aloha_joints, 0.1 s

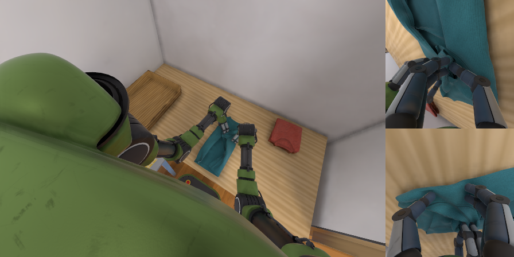R joints -25 9 89 -19 -63 -142, 550 -25 21, 0 9 -100, -99 13 1, 56, tips 0 -37 146, 12 36 147, -12 36 147. L joints -10 14 85 -2 -91 -111, 531 68 36, -22 -54 -81, 47 67 -58, 0, tips 0 7 144, 12 -7 147, -12 -7 146. Torso joints 658. Base. Camera 86 35 843, 38 25 -89, 55 -84 0
[-0.168, 0.242, 1.479, -0.036, -1.587, -1.937, 0.00, 0.000, 0.007, 0.144, 0.012, -0.007, 0.147, -0.012, -0.007, 0.146, -0.437, 0.154, 1.556, -0.328, -1.093, -2.485, 0.44, 0.000, -0.037, 0.146, 0.012, 0.036, 0.147, -0.012, 0.036, 0.147, 0.658, 0.000, 0.000, 0.000]

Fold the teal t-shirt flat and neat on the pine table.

[-0.161, 0.241, 1.484, -0.035, -1.591, -1.944, 0.22, 0.000, 0.024, 0.145, 0.012, -0.023, 0.147, -0.012, -0.023, 0.147, -0.436, 0.155, 1.550, -0.328, -1.091, -2.485, 0.45, 0.000, -0.039, 0.146, 0.012, 0.036, 0.147, -0.012, 0.036, 0.146, 0.658, 0.000, 0.000, 0.000]
